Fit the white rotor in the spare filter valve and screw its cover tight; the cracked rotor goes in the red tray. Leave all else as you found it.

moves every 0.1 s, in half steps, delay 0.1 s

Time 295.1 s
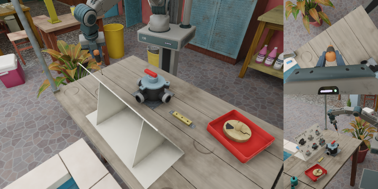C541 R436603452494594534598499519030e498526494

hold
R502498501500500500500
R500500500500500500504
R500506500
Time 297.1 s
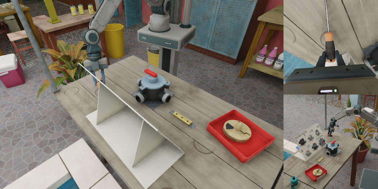C541 R441633425507595469598499519030e485529499

R504556484
R504538491
R503522495
R503512497
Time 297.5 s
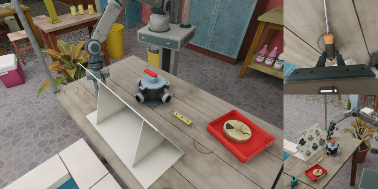C541 R442641423506594467598500519030e484534497

hold
hold
R503512497500500500525
hold
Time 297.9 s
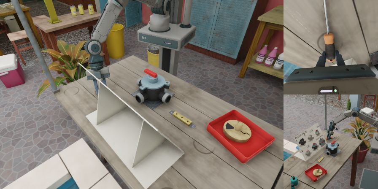C541 R442641423506594467598500519032e484534497

hold
R498500499
R497484503
R499464502
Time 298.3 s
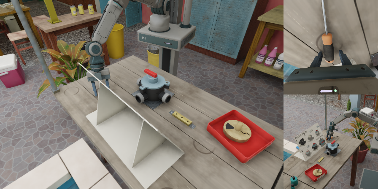C541 R442642423506594467598500519055e484535497

R504438507500500500525
R512414520
R522400533
R527392546
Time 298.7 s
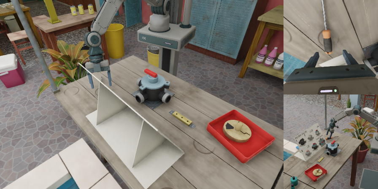C541 R444626426506594467598500519080e488522502

R528398550
R525412547
R519440532
R510472514
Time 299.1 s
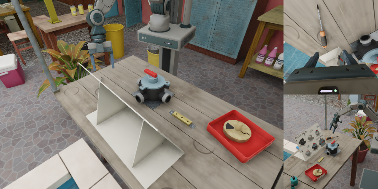C541 R449608435506594467598500519080e495506511

hold
hold
hold
hold
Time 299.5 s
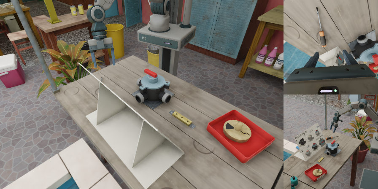C541 R450608436506594467598500519080e495506512

hold
hold
hold
hold
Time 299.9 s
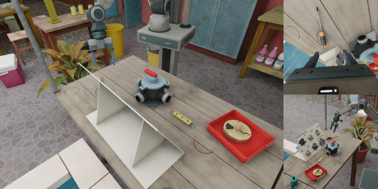C541 R450608436506594467598500519080e495506512

hold
hold
hold
hold
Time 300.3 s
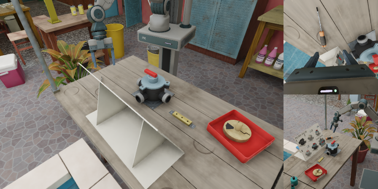C541 R450608436506594467598500519080e495506512

done
